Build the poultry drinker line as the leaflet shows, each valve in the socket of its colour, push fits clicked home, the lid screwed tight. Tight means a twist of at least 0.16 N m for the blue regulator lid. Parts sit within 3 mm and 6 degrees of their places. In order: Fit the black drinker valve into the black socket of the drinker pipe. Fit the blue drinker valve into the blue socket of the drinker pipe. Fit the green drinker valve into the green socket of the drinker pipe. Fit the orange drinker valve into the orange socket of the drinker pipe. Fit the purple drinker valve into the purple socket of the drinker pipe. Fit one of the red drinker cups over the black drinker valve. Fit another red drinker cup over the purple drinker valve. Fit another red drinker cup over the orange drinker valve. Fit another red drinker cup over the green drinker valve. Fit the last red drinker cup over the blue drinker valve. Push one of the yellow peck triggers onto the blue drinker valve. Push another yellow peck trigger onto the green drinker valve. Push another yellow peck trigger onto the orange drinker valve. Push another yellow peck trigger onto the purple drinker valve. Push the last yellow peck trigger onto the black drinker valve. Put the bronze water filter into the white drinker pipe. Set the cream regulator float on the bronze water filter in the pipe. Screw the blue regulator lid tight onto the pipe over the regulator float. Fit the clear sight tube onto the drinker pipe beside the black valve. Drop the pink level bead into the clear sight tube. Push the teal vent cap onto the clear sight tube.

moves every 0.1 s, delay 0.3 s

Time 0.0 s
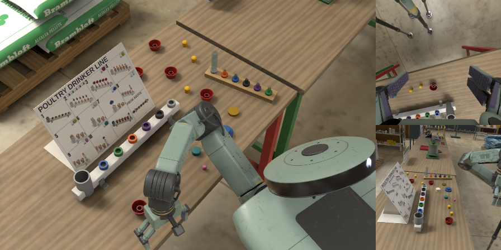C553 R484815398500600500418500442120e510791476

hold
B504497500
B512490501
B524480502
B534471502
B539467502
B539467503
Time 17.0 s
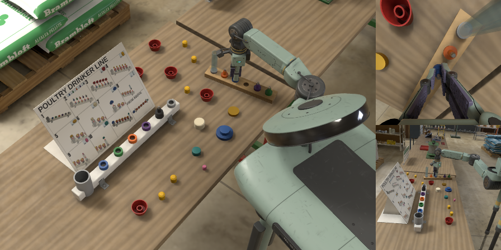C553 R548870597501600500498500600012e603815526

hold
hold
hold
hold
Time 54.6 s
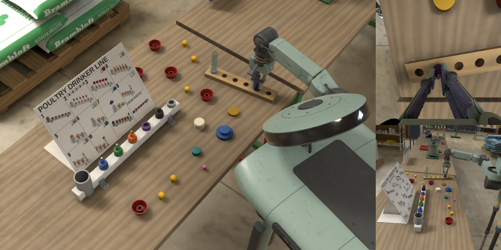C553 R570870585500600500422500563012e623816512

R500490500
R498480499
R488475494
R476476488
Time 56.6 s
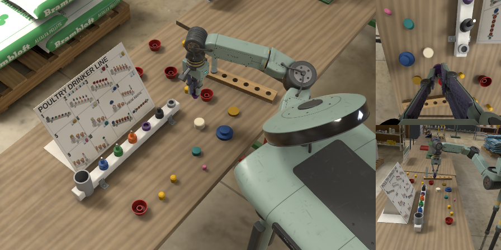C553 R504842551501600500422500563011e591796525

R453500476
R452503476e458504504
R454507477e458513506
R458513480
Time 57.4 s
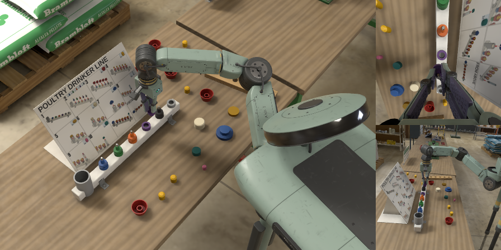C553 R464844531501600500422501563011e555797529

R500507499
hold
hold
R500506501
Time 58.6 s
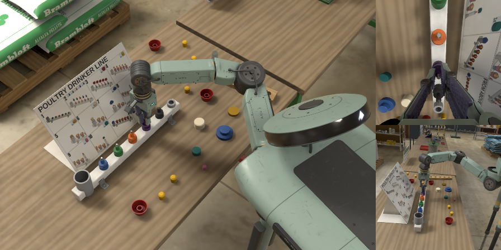C553 R460858529500600501422500563011e550803531

R500515501499500499500
R500509501
R500502501
R500499501
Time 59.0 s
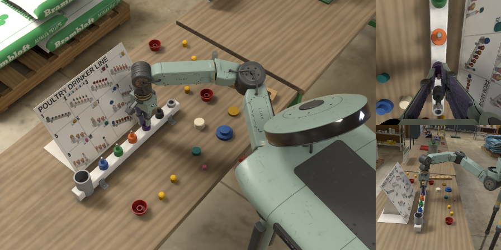C553 R460859529499600500422499562011e551804531

R500497501
hold
hold
R500496501500500500514
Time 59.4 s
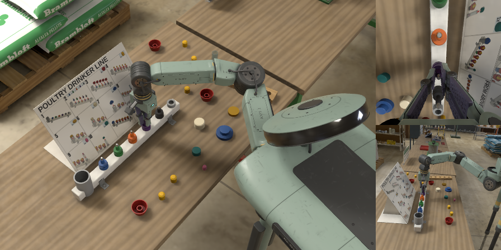C553 R460859529500600500422500562011e551804531

hold
R500498500
hold
hold
hold
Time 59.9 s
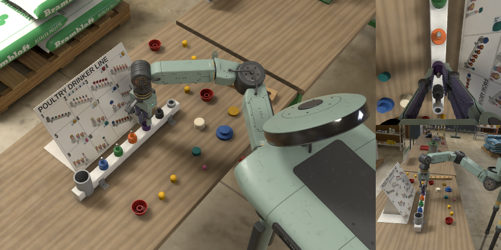C553 R460858529500600500422500562022e551804531

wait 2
R500489500
R501478501500500500540
R506472504500500500540
R513474510500500500540
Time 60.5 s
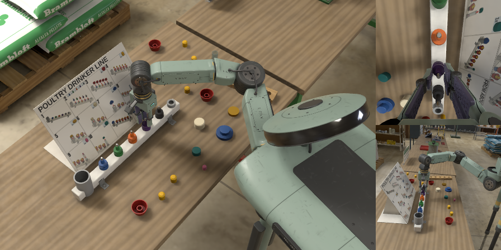C553 R460858529500600500422500562025e551804531

R525481521500500500540
R535490529500500500537
R541498534
R541503533
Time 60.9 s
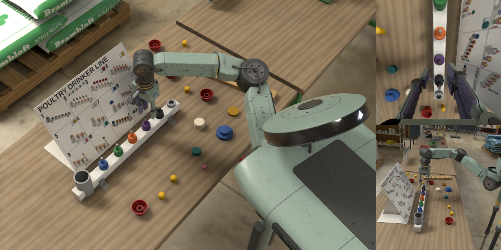C553 R464847532500600500422500562043e553799529

R541507533
R541509533
R540511533
R540513533
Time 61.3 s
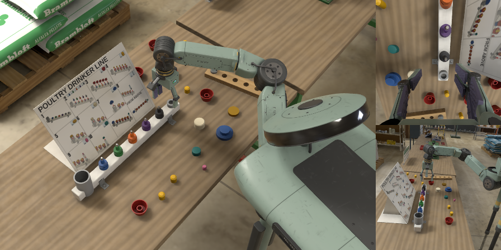C553 R482846547499600500422499562076e568800530

R539516532
R538518532
R538521531
R535523528
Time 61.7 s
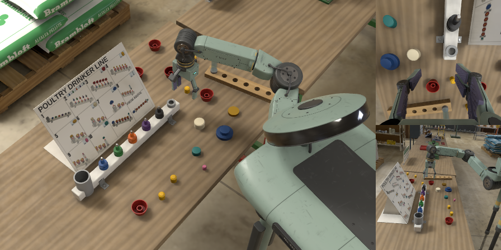C553 R499851561499600500422500562076e581804530

R527525522
R518524516
R510521508
R504515503
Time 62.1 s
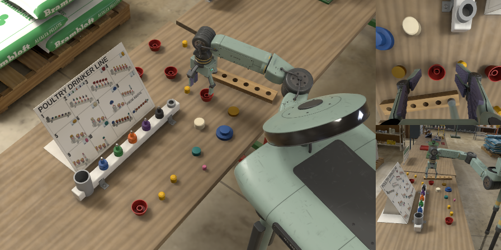C553 R514861574500600500422500562076e591810529

R500508500
hold
hold
hold
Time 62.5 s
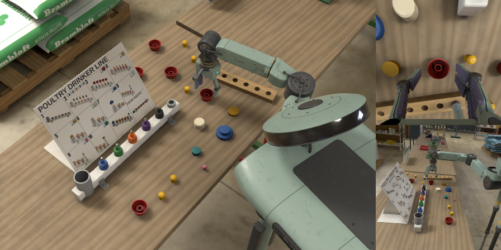C553 R518869577500600500422500562076e594814529

R500509500
R500517500
R500519500
R500514500
R500507500
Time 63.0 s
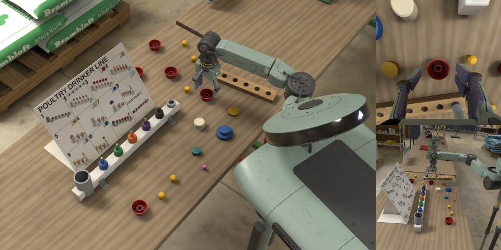C553 R518870577500600500422500562076e595815529

R500502500
hold
R500500500500500500469
hold
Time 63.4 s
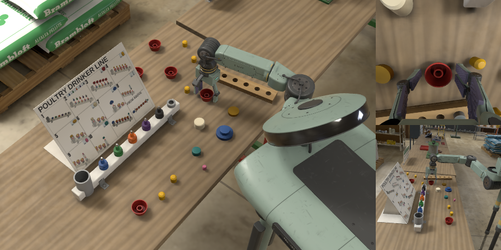C553 R518876577500600500422500562076e595818529

hold
hold
hold
hold
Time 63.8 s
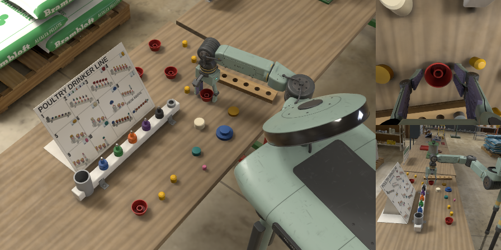C553 R518876577500600500422500562066e595818529

hold
hold
hold
R500500500500500500490
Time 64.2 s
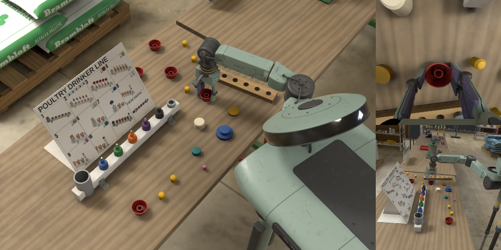C553 R518876577500600500422500562053e595818529

hold
hold
hold
hold
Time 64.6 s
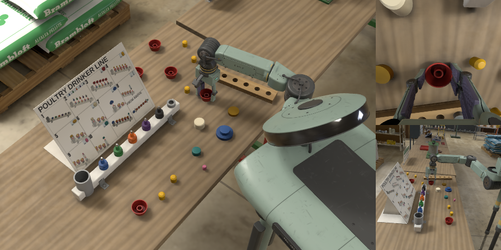C553 R518876577500600500422500562052e595818529

R498490498
R494479496
R485471489
R474468482
R467468477
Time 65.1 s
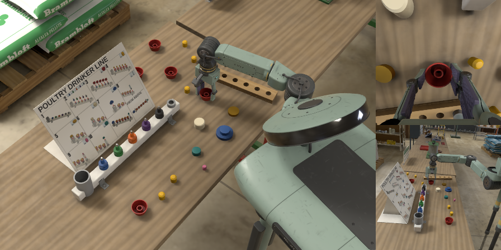C553 R517874577500600500422500562052e595818529

R464470474
R463473473
R462474473
R462477473
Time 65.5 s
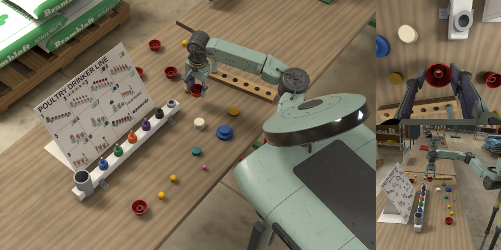C553 R506860569500600501422500562052e589810530

R461477472
R461480473
R462484474
R468492477
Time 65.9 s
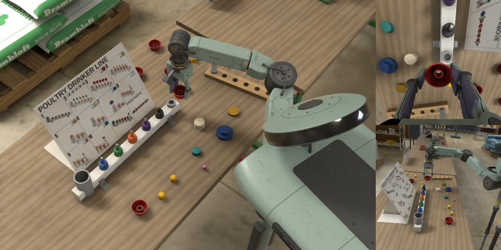C553 R490849556500600500422500562052e577804531

R474499482
R485506490
R494510495
R499508499
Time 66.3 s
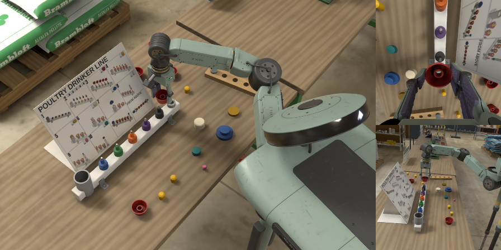C553 R475844545500600500422500562052e563799530

hold
hold
hold
R500505500
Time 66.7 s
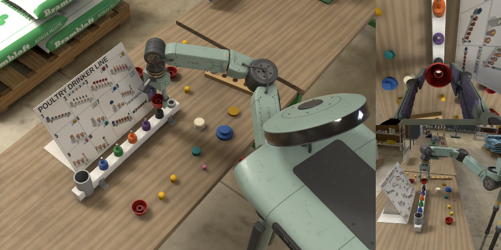C553 R472847544500600500422500562052e560800531

R500511500
R500515500
R501515500
R501514500
R500513500
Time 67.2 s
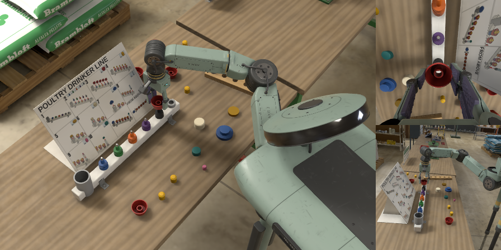C553 R472850544500600500422500562052e560802531

R499511500
R500510500
hold
R500502500
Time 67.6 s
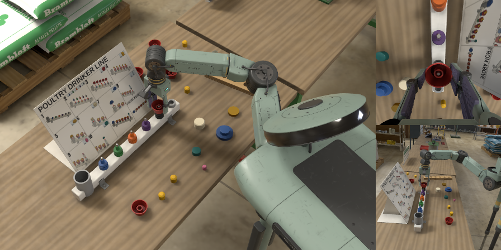C553 R472856544500600500422500562052e561804532

hold
hold
R500501500500500500515
hold
hold
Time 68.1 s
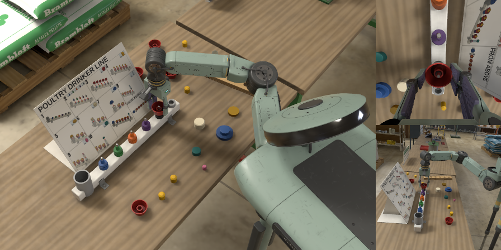C553 R472857544500600500422500562052e561805532

hold
hold
hold
hold
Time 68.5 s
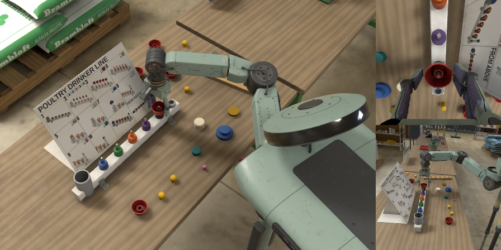C553 R472858544500600500422500562067e561806532

hold
R500490499
R500480498
R500473497
R500472498
R499478498
R500485499
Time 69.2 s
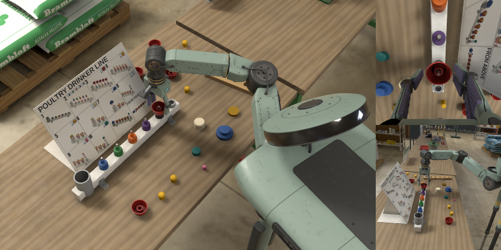C553 R472854543500600500422500562067e561804532

R500493499
hold
hold
hold
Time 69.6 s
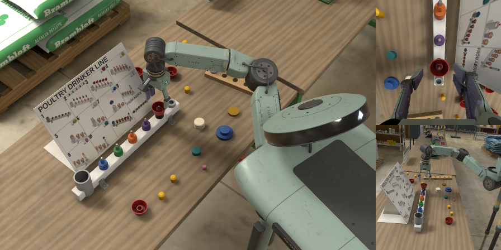C553 R472844542500600500422500562067e560799530

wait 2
B503497500
B510491500
B518483500
B526476500
B531471500
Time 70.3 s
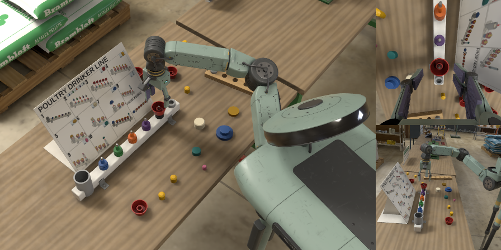C553 R472843542500600500422500562067e560799531

B536466500
B540463500
B543460501
B543461501
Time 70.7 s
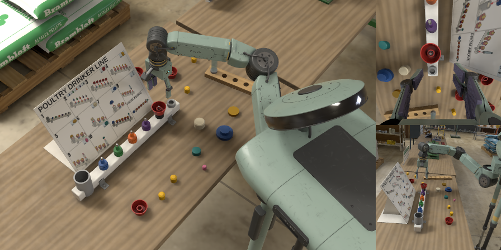C553 R474843556500600501422500562067e562799544

B543460500
B541462500
B538464500
B533469500
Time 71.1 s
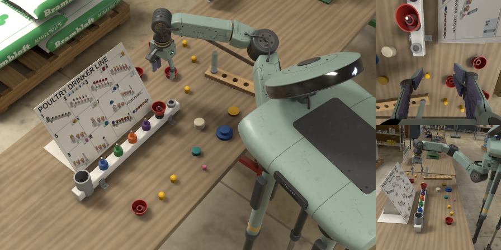C553 R476843581500600500422500562067e565799569

B529473500
B523479500
B515486500
B507493500
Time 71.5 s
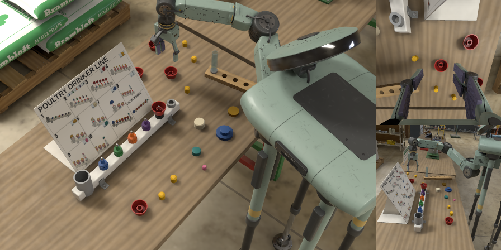C553 R479844603500600500422500562067e567799591

hold
hold
hold
hold
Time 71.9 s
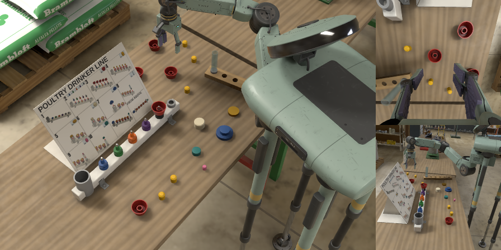C553 R481844613500600500422500562067e569799601

R500501500500500500509
R500503498
R500507495
R501518493
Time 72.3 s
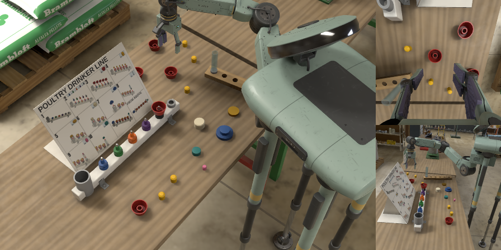C553 R481844613500600500422500562067e569799601

R501530493
R500537493
R500538494
R500534496500501500500
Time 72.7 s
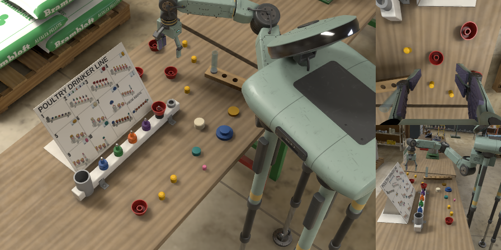C553 R481849611500600500422500562076e570800602

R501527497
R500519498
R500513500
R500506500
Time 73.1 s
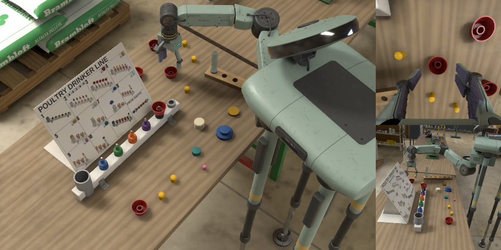C553 R481864609500600500422500563076e571807604

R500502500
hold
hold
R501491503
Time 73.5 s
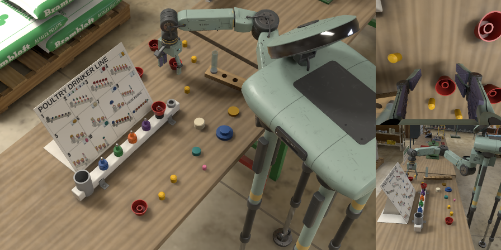C553 R481869608500600500422500563076e571810604

R503483508
R507483520
R510489530
R510502529
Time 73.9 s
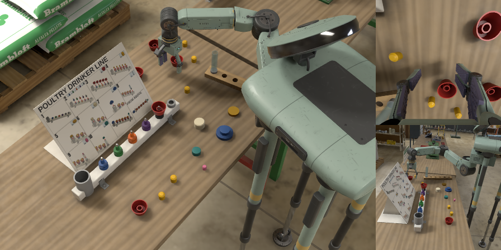C553 R481867609500600500422500563076e571809604

R507513522
R504516511
R502513505
R500507500
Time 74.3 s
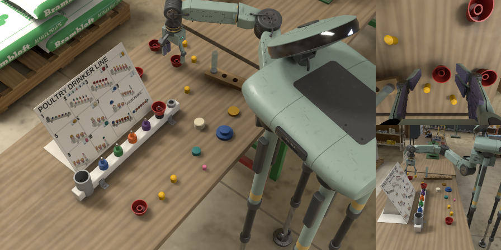C553 R485864620500600500422500563076e573809604

hold
hold
hold
R501494502
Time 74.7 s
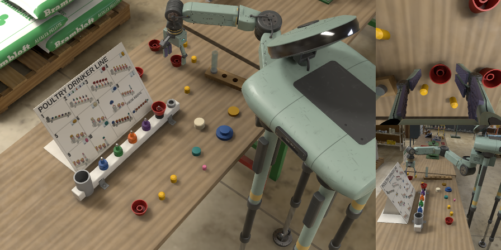C553 R485869622500600500422500563076e574811605

R502490505
R503494508
R503501509
R502506506
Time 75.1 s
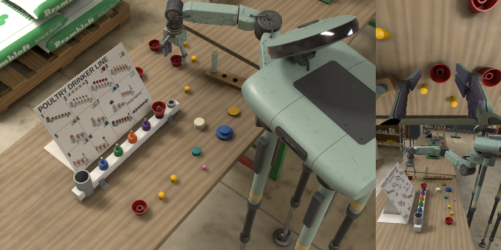C553 R486867623500600500422500563076e574811605

R501508502
hold
R500502500
hold
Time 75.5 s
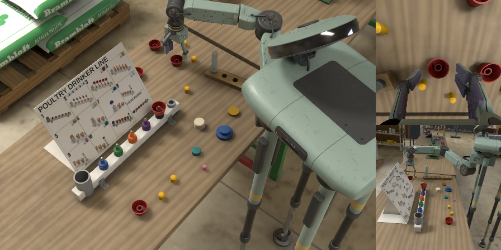C553 R487868626500600500422500563076e575811605

hold
R500509500
R500517500
R500519501
R499513500
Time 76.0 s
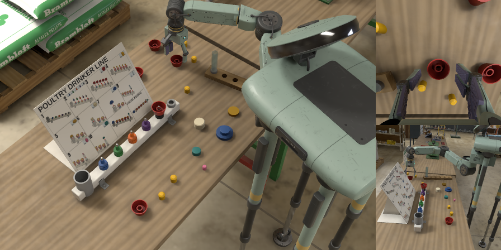C553 R487869626500600500422500563076e575812605

R500507499
R500502500
hold
R500500500500500500469
